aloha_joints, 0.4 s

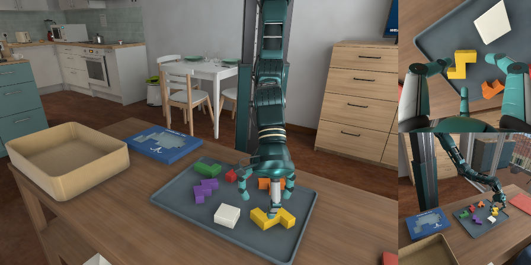R joints 8 38 57 10 -56 164, 654 -67 64, 2 0 -100, -100 -8 -2, 85, tips 0 -37 153, 47 27 152, -54 31 153. Torso joints 695. Base. Camera 1151 -173 475, -90 -10 -42, -10 99 -2
[0.147, 0.671, 0.995, 0.179, -0.969, 2.869, 0.58, 0.000, -0.037, 0.153, 0.047, 0.027, 0.152, -0.054, 0.031, 0.153, 0.695, 0.000, 0.000, 0.000]

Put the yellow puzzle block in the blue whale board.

[0.131, 0.697, 0.939, 0.146, -0.950, 2.919, 0.58, 0.000, -0.037, 0.153, 0.047, 0.027, 0.152, -0.054, 0.031, 0.153, 0.695, 0.000, 0.000, 0.000]
